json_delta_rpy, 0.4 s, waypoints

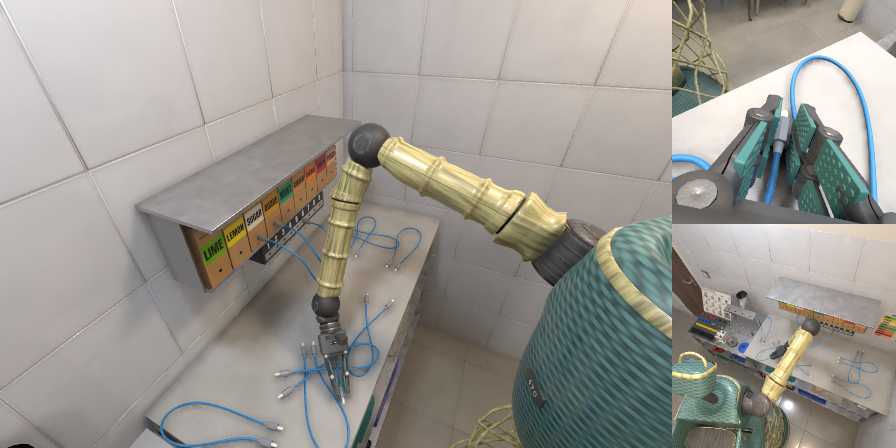R 557 -148 31, -26 75 -61, 95 31 -1, 16. Base. Camera 501 319 919, 10 -81 -57, -99 -10 -2

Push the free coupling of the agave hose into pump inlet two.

{"arm": {"position": {"x": -59.0, "y": -7.0, "z": 76.4}, "rotation": {"roll": -0.6, "pitch": 8.3, "yaw": -15.3}, "grip": 0.00}, "base": {"forward": -0.1, "left": 0.0, "turn_left": 0.0}}
